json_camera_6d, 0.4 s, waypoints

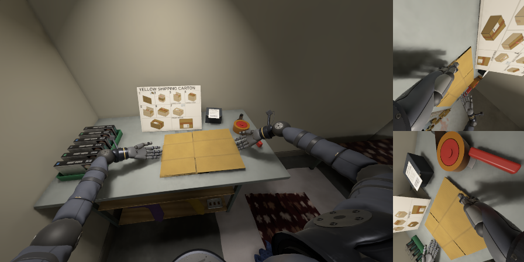R 208 27 722, -99 3 17, 17 42 89, 30, tips 56 104 75, 26 141 100, 4 157 97, -18 149 92, -40 121 88. L -222 61 696, 89 -46 -1, -22 -41 -89, 29, tips 55 -104 74, 26 -141 100, 5 -153 102, -16 -145 98, -39 -122 87. Base. Head -19 41. Camera 1397, 0 -75 -66
{"right": {"position": [0.208, 0.027, 0.722], "rotation": [0.043, -0.907, 0.418, 0.167, 0.419, 0.892], "gripper": 0.030, "thumb": [0.056, 0.104, 0.075], "index": [0.026, 0.141, 0.100], "middle": [0.004, 0.157, 0.097], "ring": [-0.018, 0.149, 0.092], "little": [-0.040, 0.121, 0.088]}, "left": {"position": [-0.222, 0.061, 0.696], "rotation": [-0.403, -0.791, 0.460, -0.217, -0.406, -0.888], "gripper": 0.029, "thumb": [0.055, -0.104, 0.074], "index": [0.026, -0.141, 0.100], "middle": [0.005, -0.153, 0.102], "ring": [-0.016, -0.145, 0.098], "little": [-0.039, -0.122, 0.087]}, "base": [0.000, 0.000, 0.000], "head": [-0.332, 0.722]}

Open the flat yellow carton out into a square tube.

{"right": {"position": [0.184, 0.027, 0.719], "rotation": [0.046, -0.905, 0.423, 0.142, 0.425, 0.894], "gripper": 0.017, "thumb": [0.056, 0.104, 0.074], "index": [0.027, 0.143, 0.098], "middle": [0.004, 0.153, 0.102], "ring": [-0.019, 0.144, 0.099], "little": [-0.040, 0.122, 0.085]}, "left": {"position": [-0.209, 0.060, 0.698], "rotation": [-0.404, -0.788, 0.464, -0.238, -0.399, -0.885], "gripper": 0.028, "thumb": [0.055, -0.104, 0.074], "index": [0.027, -0.143, 0.098], "middle": [0.005, -0.153, 0.102], "ring": [-0.019, -0.145, 0.097], "little": [-0.040, -0.123, 0.084]}, "base": [0.000, 0.000, 0.000], "head": [-0.328, 0.723]}
